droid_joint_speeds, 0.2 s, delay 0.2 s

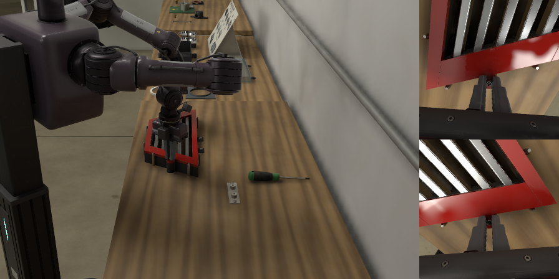R joints 89 43 -108 124 -75 -12 156, 345 -143 61, 0 0 -100, 25 -97 0, 8. L joints 101 15 -132 68 -56 23 -153, 591 148 60, 1 0 -100, -87 50 -1, 8. Torso joints 784. Base. Camera -546 -1275 845, 61 65 -45, 74 -68 2

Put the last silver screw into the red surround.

[0.00, -0.01, 0.00, 0.00, -0.01, -0.01, 0.02, 0.79, 0.00, 0.00, 0.00, 0.00, 0.00, 0.00, 0.00, 0.79, 0.000, 0.000, 0.000, 0.00]
